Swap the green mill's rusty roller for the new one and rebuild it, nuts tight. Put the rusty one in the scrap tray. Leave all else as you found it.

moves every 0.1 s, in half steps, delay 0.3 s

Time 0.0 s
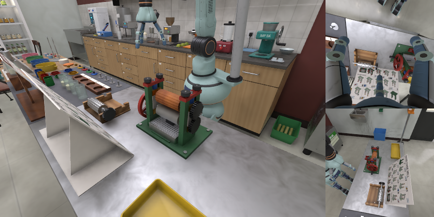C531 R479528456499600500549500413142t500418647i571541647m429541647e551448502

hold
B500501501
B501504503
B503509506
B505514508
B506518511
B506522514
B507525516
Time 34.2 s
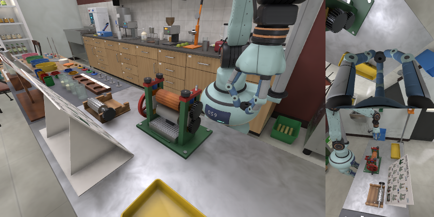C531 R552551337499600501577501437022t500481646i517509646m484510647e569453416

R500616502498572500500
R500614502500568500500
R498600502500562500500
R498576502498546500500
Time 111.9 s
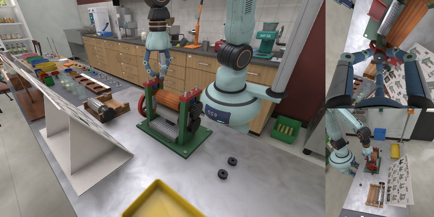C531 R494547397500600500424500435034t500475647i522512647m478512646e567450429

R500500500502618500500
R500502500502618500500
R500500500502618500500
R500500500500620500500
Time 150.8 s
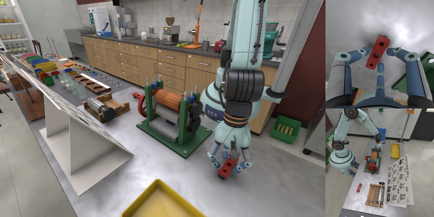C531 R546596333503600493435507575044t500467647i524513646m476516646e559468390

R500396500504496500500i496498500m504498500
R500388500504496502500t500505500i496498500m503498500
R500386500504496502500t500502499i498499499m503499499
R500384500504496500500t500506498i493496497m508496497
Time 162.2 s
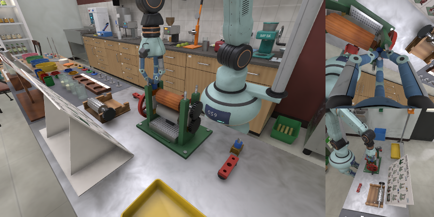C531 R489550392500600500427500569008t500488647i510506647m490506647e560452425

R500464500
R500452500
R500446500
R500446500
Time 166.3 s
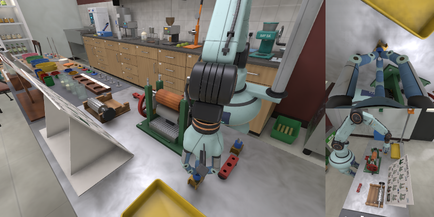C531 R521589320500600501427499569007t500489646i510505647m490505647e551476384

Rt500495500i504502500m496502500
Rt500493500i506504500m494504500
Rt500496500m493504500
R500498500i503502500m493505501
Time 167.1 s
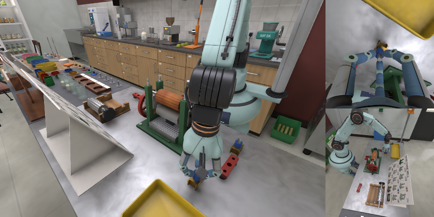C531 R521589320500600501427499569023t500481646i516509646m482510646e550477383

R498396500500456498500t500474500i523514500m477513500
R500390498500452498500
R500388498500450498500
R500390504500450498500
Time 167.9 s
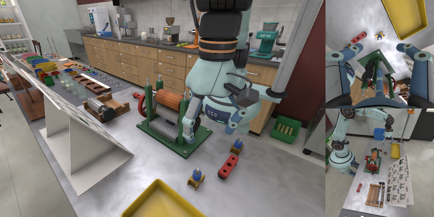C531 R521548321500600500402500520087t500449646i544526646m455525646e556465395

R465492607502450498500
R465498609500450500500
R465500607500450500500
R465500609502452500500
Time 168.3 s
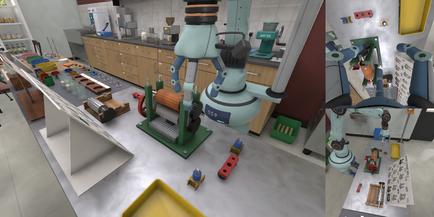C531 R515539339500600500402500479087t500448646i545526646m455526646e559458408

R468502601502456500500
R474506585502458498500
R481518556502466500500
R489526529502476500500
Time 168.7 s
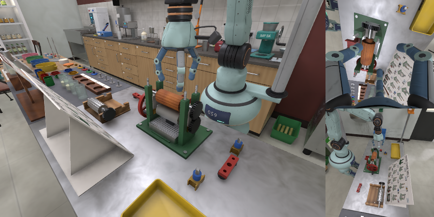C531 R508538362500600500417500445087t500448646i545526646m455526646e564452421

R497520510502488500500
hold
R500502500
hold
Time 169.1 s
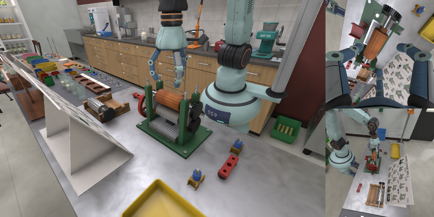C531 R505542373500600500431500427087t500448646i545526646m455526646e566451426

hold
R498522502
R498544504
R496554503
R496556503
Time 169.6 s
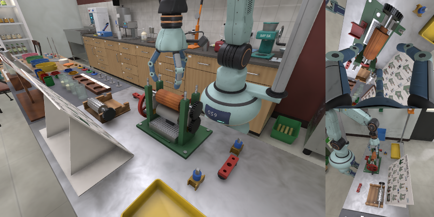C531 R504543373500600501432500427087t500448646i545526646m455526646e566451425

R498554502
R500550502
R500546500498498500500
R500540500t500506500i495497500m505497500
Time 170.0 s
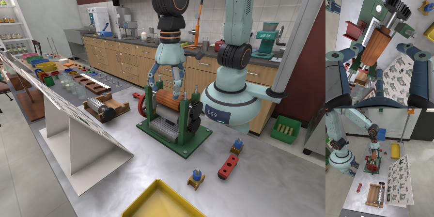C531 R504554374500600501432501427087t500448646i545526646m455526646e563452423

R500526500t500512500i490494500m511494500
Rt500512500i490494500
R500500498t500499500i490494500m510494500
R500500496i490494500m510494500
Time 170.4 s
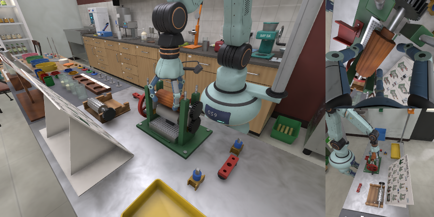C531 R504564374500600500432500426085t500450646i544526646m456525646e559454420

R502500496t500501500i493495500m507496500
Rt500518497i485491495m515491495
R504498498t500533491i471482484m529482484
Rt500542483i461476472m538476472
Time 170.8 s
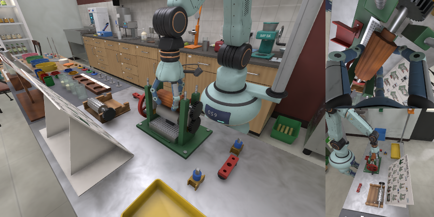C531 R504565373500600500432500426066t500452647i532519647m468519647e559454419

Ri469476476m531477476
Rt500544482i477477481m523477481
R502492500i486478488m515478488
hold
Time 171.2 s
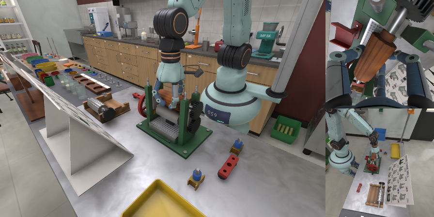C531 R504566373500600500432500426042t500455647i512517640m488517640e559454419

Ri485477486m515477486
Ri485476484m516476484
hold
R500488500
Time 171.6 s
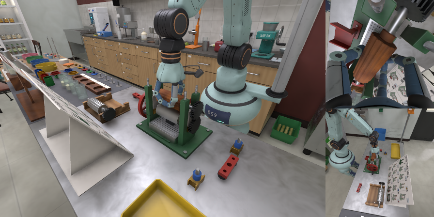C531 R504566373500600500432500426037t500456647i506517639m493517639e559454419

R500468500i485475484m515475484
R500444500
R502424500
R502406500
R500402500i486474484m514474484
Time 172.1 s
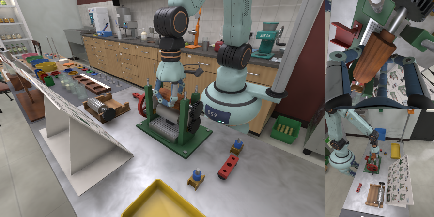C531 R504564373500600500432500426037t500456647i506516639m494516639e560454420

R500410500
R500426500
R500444500
R500466500
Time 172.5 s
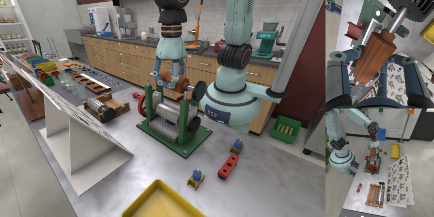C531 R504546373500600499432499427037t500456647i506516639m494516639e566451425

hold
hold
Rt500544481i487474484m513474484
hold
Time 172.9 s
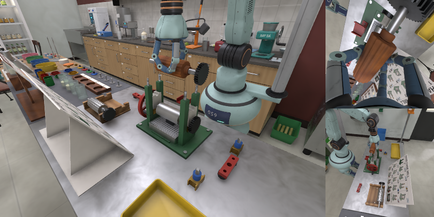C531 R505535373500600500432500427037t500455647i506516639m494516639e568450427

hold
R499480488
R500468470500500500500i488474485m512474485
R501474438
R503488410500500500500
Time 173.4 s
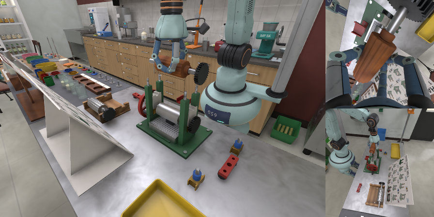C531 R504535373500600500432500426037t500455647i506516639m494516639e568450427

R503496392498498500500
R504496386
R504496386496498502500
R503500388i489473485m511473485
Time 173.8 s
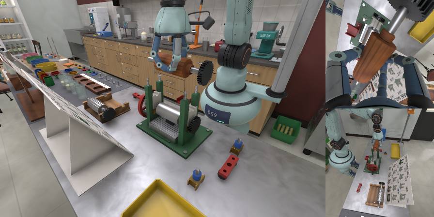C531 R504531360500600499432499426037t500455647i506516639m493516639e563452422

R503508388
R503520390496500500500
R502538396496498502500
R503552406496498502500
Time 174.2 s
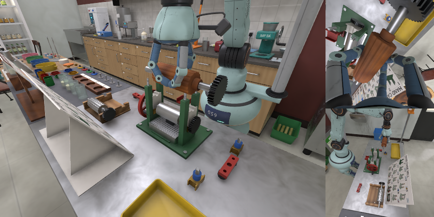C531 R505532335499600498433497426037t500455647i506516639m493516639e555460406

R502568414
R501576424i490473486m510473486
R502584430496498500500
R502586432
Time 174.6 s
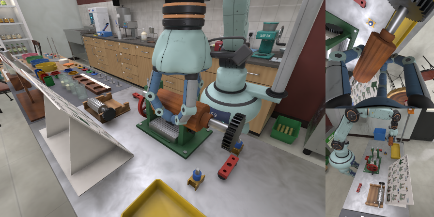C531 R505541311498600496434496425037t500455647i507516639m493516639e550473389

R502584436
R501580440498500502500
R499560454
R499534472
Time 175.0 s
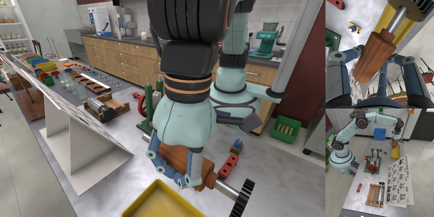C531 R505560295498600495434495425037t500455647i507516639m493516639e546488375

R499512488i491472486m509472486
hold
R500492502
hold
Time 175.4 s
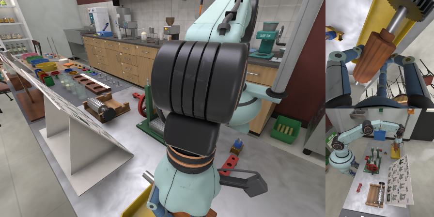C531 R505575284497600494434494425037t500455647i507516639m493515639e545504366

hold
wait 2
R502490504i492472486m508472486
hold
hold
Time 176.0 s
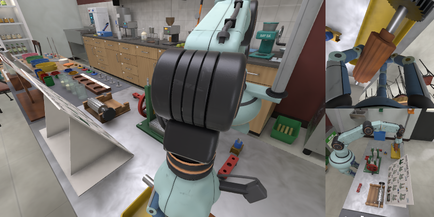C531 R505576284497600493434493425037t500455647i507515639m493515640e545505366

hold
R502516502500498498500
R502540502i493472487m507472487
R502556500
R502556500
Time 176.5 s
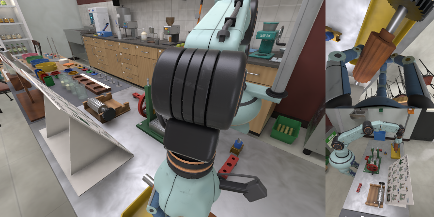C531 R505576284497600493434493425036t500454647i507515639m493515639e545504366

R502548502
R502538504
R502524502
R502522502t500536488i494479491m506479491
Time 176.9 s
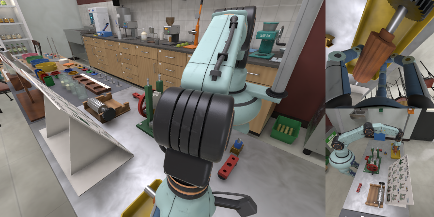C531 R506588283498600493435493424036t500454647i507515639m493515639e544508364

R500510502t500513498i497494498m503494498
R500500502t500499500i501500500m499500500
Rt500497500i503501501m497501501
Rt500496500i505502501m495502501
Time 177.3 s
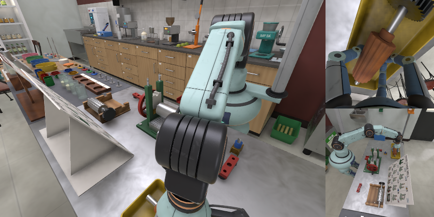C531 R506596284498600493435493424036t500454647i507515639m493515639e543511364

Rt500486500i530514505m470514505
Rt500485499i533511505m467511505
Rt500489499i527507504m473507504
Rt500492499i514501502m486501502
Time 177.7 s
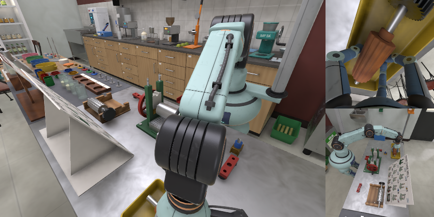C531 R506596284498600493435493424043t500449647i509516640m491516640e543511363

Rt500494499m494500501
Ri503500500
Rm498500500
R504492502i501500500
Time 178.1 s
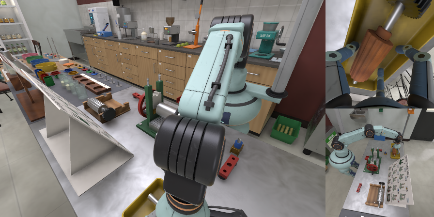C531 R505596284498600493435493424089t500440647i541526646m459526646e543512363

R503470504
R503446506
R505434511t500497500
R511430523t500499500
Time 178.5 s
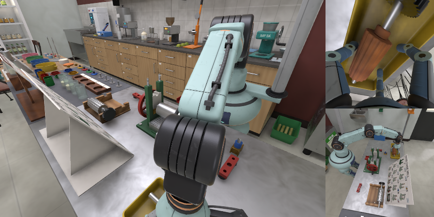C531 R505596284498600493435494424094t500438646i544526646m456526647e543511363

R519426543502500500500t500507501
R527422562t500510501
R533422574504500498500t500512500
R537422581
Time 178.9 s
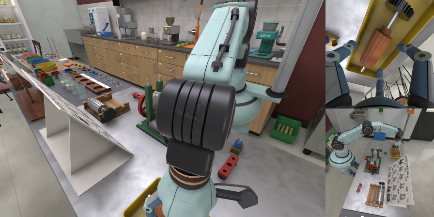C531 R507583287498600493435493424096t500435646i544526647m456526647e545501367

R537422581506502497500t500504500
R538422583
R537424581506500497500
R532424584
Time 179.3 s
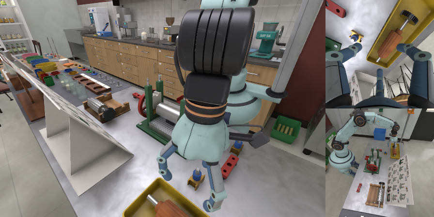C531 R514566302498600494435494424088t500447646i544526647m456526647e550479381

R526426588506500499500
R509432594
R484442597504502497500
R460458598504502497500
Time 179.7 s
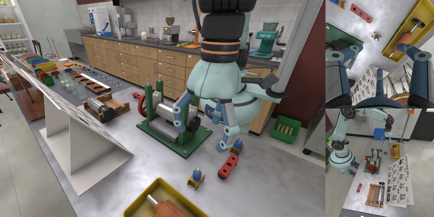C531 R522549320499600497435497424087t500449647i544526647m456526647e557464397

R439474591
R423486588
R413496584
R410500582
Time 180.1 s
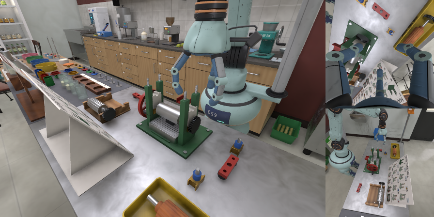C531 R520537341500600499434499425087t500449647i544526647m456526647e562455414

R410502580
R410502580
R410500580
R410500580
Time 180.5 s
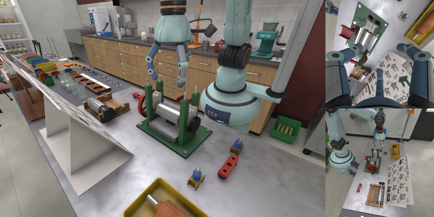C531 R503535359501600499434500425087t500449647i544526647m456526647e561453420

R410502580502502500500
R408506578
R407508573
R405514569
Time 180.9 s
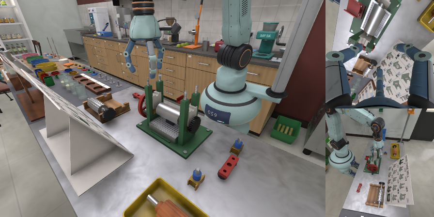C531 R483535377501600500434500425087t500449647i544526647m456526647e555454421

R402524563
R397534554t500499500i501500500m499500500
R396542546500502502500
R395548538
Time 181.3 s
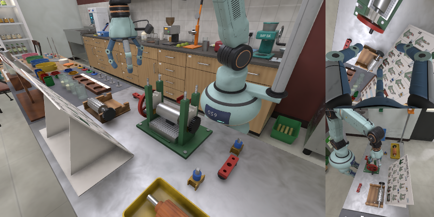C531 R464536393501600500433501425087t500449647i544526647m456526647e543459421

R397552532
R400558528
R400564526
R411574524
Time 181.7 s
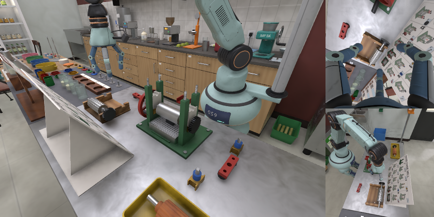C531 R442545404501600500433501426088t500448647i545526647m455526647e525471422

R433590518
R460588511
R481570504
R494544501
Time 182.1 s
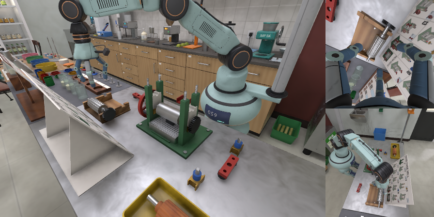C531 R421558410501600500433501426088t500448647i545526647m455526647e505493424

R498522500
hold
hold
hold
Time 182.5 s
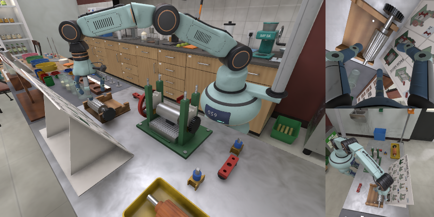C531 R415573411501600500433501426088t500448647i545526647m455526647e500502424

hold
hold
hold
R500502498
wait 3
R500520500500502500500
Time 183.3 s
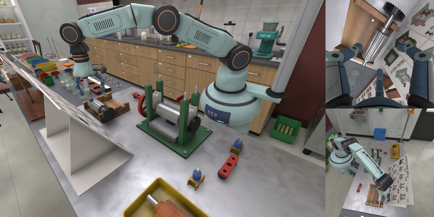C531 R415574411500600500433500426088t500448647i545526647m455526647e500502424

R500538500
R500548500
R500548500500502502500
R500548500
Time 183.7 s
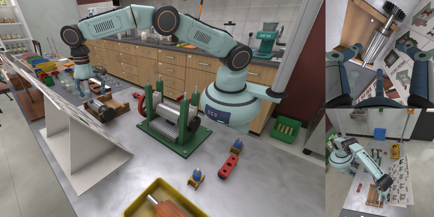C531 R415577411500600500432500427088t500448647i545526647m455526647e500503424

R500544500
R500542500
R500532500
R500518500
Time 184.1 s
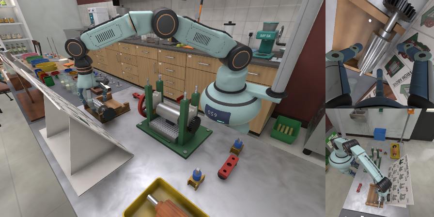C531 R415587411500600500431500427088t500448647i545526647m455526647e499505423

R500506500
hold
Rt500506500i495497500m505497500
Rt500512500i490494500m511494500
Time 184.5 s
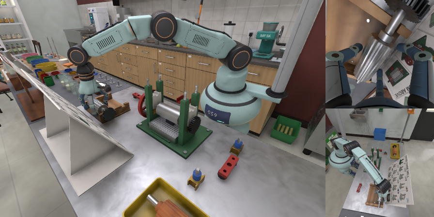C531 R415593411500600500431500427088t500448647i545526647m455526647e498508423

Rt500512500i490494500
Rt500499500i490494500m510494500
Ri490494500m510494500
Rt500502499i496498500m504498500
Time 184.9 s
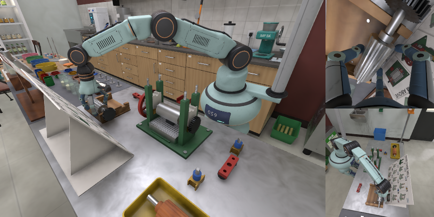C531 R415593411500600500431500427075t500453647i539522647m461522647e498508423

Rt500519496i485491494m516491494
Rt500533491i470483484m530482484
R500496500t500542484i461477473m539476473
R500476498i469478477m530478477
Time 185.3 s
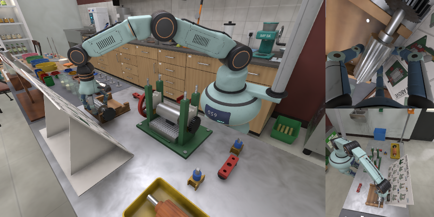C531 R415593411500600500431500427062t500452647i530518647m470518647e498508423

R500452500t500544482i477477481m523477480
R500434502i485479487m516478486
R500418500
R502416500
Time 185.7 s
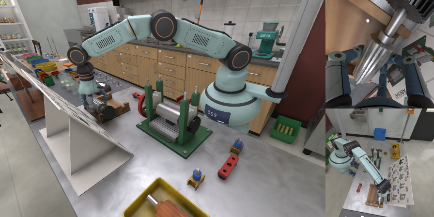C531 R415592411500600500431500427036t500455646i506516637m494516638e498507423

R502420500i484478484m517477483
R502440502
R500454500
R502472500
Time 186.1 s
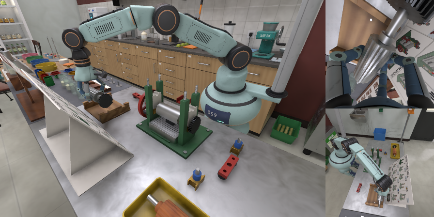C531 R415576411499600500431499427037t500456646i506516639m494516639e500502424

hold
hold
hold
hold
